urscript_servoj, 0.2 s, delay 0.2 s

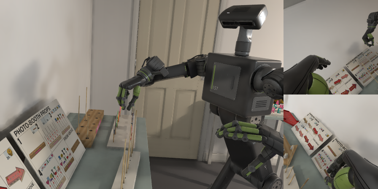R joints 68 32 -61 114 35 -86 64, 534 -65 1075, 22 12 -97, 97 9 23, 5, tips 15 34 124, 16 58 127, 4 50 122, -10 40 66, -22 38 59. L joints -28 73 30 90 162 -54 -87, 446 424 1107, 55 -56 -62, -43 44 -79, 96, tips 15 12 123, 21 -106 124, 4 -106 125, -13 -107 122, -28 -104 102. Torso joints 469. Base. Camera 902 817 1371, -43 -87 -24, -90 42 8
servoj([1.1884, 0.5624, -1.0695, 1.9951, 0.6087, -1.4976, 1.1195]) # right
rq_move(242) # right
set_thumb([0.015, 0.034, 0.124]) # right
set_index([0.016, 0.058, 0.127]) # right
set_middle([0.004, 0.050, 0.122]) # right
set_ring([-0.010, 0.040, 0.066]) # right
set_little([-0.022, 0.038, 0.059]) # right
servoj([-0.4824, 1.2680, 0.5295, 1.5729, 2.8301, -0.9450, -1.5213]) # left
rq_move(0) # left
set_thumb([0.015, 0.012, 0.123]) # left
set_index([0.021, -0.106, 0.124]) # left
set_middle([0.004, -0.106, 0.125]) # left
set_ring([-0.013, -0.107, 0.122]) # left
set_little([-0.028, -0.104, 0.102]) # left
set_torso([0.469])
set_base([0.000, 0.000, 0.0000])

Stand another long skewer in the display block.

servoj([1.1990, 0.4913, -1.0871, 1.9861, 0.5879, -1.5309, 1.1369]) # right
set_thumb([0.014, 0.034, 0.124]) # right
set_index([0.016, 0.059, 0.127]) # right
set_middle([0.004, 0.051, 0.122]) # right
set_ring([-0.010, 0.040, 0.067]) # right
set_little([-0.021, 0.038, 0.059]) # right
servoj([-0.4841, 1.2675, 0.5315, 1.5763, 2.8289, -0.9427, -1.5199]) # left
set_base([0.000, 0.000, -0.0001])
